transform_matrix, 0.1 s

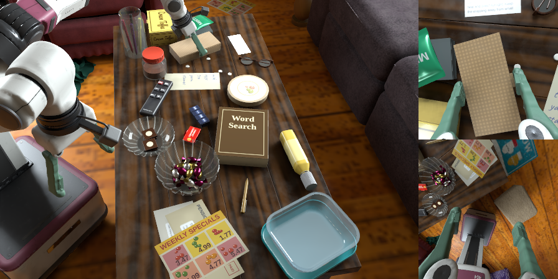R 527 2 807, 0 0 -100, 0 -100 0, 100. L 217 733 501, 17 34 -93, 91 -41 2, 92. Camera 937 -193 1350, -37 53 -76, 81 58 0
right matrix: 1.000 0.001 0.000 0.527 0.001 -1.000 0.000 0.002 0.000 0.000 -1.000 0.807; gripper: 0.100
left matrix: 0.371 0.914 0.167 0.217 0.849 -0.406 0.338 0.733 0.377 0.017 -0.926 0.501; gripper: 0.092

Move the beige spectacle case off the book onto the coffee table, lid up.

right matrix: 1.000 0.001 0.000 0.527 0.001 -1.000 0.000 0.003 0.000 0.000 -1.000 0.807
left matrix: 0.371 0.914 0.167 0.217 0.849 -0.406 0.337 0.733 0.376 0.017 -0.926 0.500; gripper: 0.100
